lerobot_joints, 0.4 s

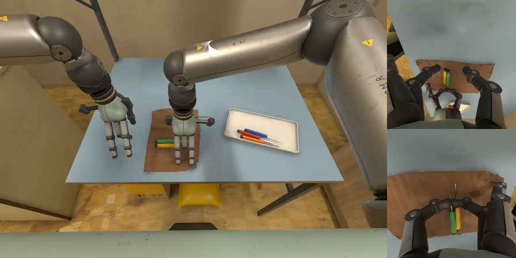R joints 101 5 -112 96 -69 13 1, 457 26 17, -8 0 -100, -100 1 8, 0, tips 0 -9 129, 23 87 141, 0 5 131, -23 82 143. L joints 116 49 -118 119 -67 14 -21, 465 208 93, 0 -14 -99, 100 0 0, 43, tips 0 32 145, 23 -103 129, 0 -29 147, -23 -103 129. Torso joints 676. Base. Camera 127 1 572, 57 -1 -82, -1 -100 0
{"right_j1.pos": 100.8, "right_j2.pos": 4.7, "right_j3.pos": -111.6, "right_j4.pos": 95.5, "right_j5.pos": -68.6, "right_j6.pos": 13.1, "right_j7.pos": 0.8, "right_grip.pos": 0, "right_thumb_x.pos": 0.0, "right_thumb_y.pos": -9.1, "right_thumb_z.pos": 128.9, "right_index_x.pos": 23.0, "right_index_y.pos": 87.4, "right_index_z.pos": 141.0, "right_middle_x.pos": 0.0, "right_middle_y.pos": 5.3, "right_middle_z.pos": 130.5, "right_ring_x.pos": -23.0, "right_ring_y.pos": 82.2, "right_ring_z.pos": 143.3, "left_j1.pos": 115.8, "left_j2.pos": 48.8, "left_j3.pos": -117.8, "left_j4.pos": 119.4, "left_j5.pos": -67.2, "left_j6.pos": 13.6, "left_j7.pos": -20.7, "left_grip.pos": 34, "left_thumb_x.pos": 0.0, "left_thumb_y.pos": 31.7, "left_thumb_z.pos": 145.0, "left_index_x.pos": 23.0, "left_index_y.pos": -102.7, "left_index_z.pos": 128.9, "left_middle_x.pos": 0.0, "left_middle_y.pos": -29.5, "left_middle_z.pos": 146.6, "left_ring_x.pos": -23.0, "left_ring_y.pos": -102.7, "left_ring_z.pos": 129.0, "t1.pos": 676.2, "forward.pos": 0.0, "left.pos": 0.0, "turn_left.pos": 0.0}

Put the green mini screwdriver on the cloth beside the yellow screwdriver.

{"right_j1.pos": 100.8, "right_j2.pos": 5.0, "right_j3.pos": -111.6, "right_j4.pos": 95.7, "right_j5.pos": -68.6, "right_j6.pos": 13.0, "right_j7.pos": 0.7, "right_grip.pos": 0, "right_thumb_x.pos": 0.0, "right_thumb_y.pos": -6.1, "right_thumb_z.pos": 127.2, "right_index_x.pos": 23.0, "right_index_y.pos": 91.4, "right_index_z.pos": 138.1, "right_middle_x.pos": 0.0, "right_middle_y.pos": 0.2, "right_middle_z.pos": 128.0, "right_ring_x.pos": -23.0, "right_ring_y.pos": 82.1, "right_ring_z.pos": 143.4, "left_j1.pos": 115.8, "left_j2.pos": 48.8, "left_j3.pos": -117.8, "left_j4.pos": 119.4, "left_j5.pos": -67.2, "left_j6.pos": 13.6, "left_j7.pos": -20.7, "left_grip.pos": 35, "left_thumb_x.pos": 0.0, "left_thumb_y.pos": 31.4, "left_thumb_z.pos": 145.4, "left_index_x.pos": 23.0, "left_index_y.pos": -102.0, "left_index_z.pos": 129.6, "left_middle_x.pos": 0.0, "left_middle_y.pos": -29.7, "left_middle_z.pos": 146.9, "left_ring_x.pos": -23.0, "left_ring_y.pos": -102.9, "left_ring_z.pos": 129.5, "t1.pos": 676.2, "forward.pos": 0.0, "left.pos": -0.1, "turn_left.pos": 0.0}
